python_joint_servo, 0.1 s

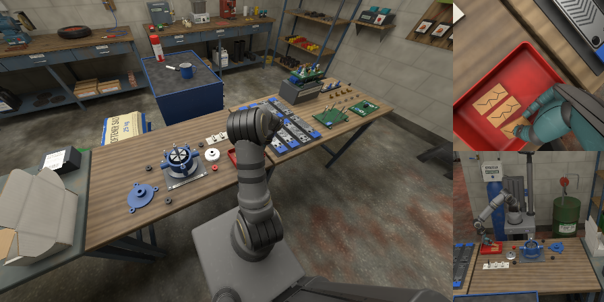R joints 8 38 -43 103 40 68 21, 373 -189 40, 1 81 -59, -1 -59 -81, 7, tips 13 25 105, 13 53 106, 6 36 60. Torso joints 513. Base. Camera 8 124 659, 56 -28 -78, -45 -89 0
arm.servo_j([0.131, 0.659, -0.756, 1.804, 0.696, 1.178, 0.369])
arm.gripper.move(0.007)
arm.move_thumb(0.013, 0.025, 0.105)
arm.move_index(0.013, 0.053, 0.106)
arm.move_middle(0.006, 0.036, 0.060)
torso.move(0.513)
base.move(0.000, 0.000, 0.000)

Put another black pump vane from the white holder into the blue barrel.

arm.servo_j([0.141, 0.662, -0.758, 1.790, 0.693, 1.191, 0.367])
arm.move_thumb(0.013, 0.026, 0.105)
arm.move_middle(0.006, 0.037, 0.061)
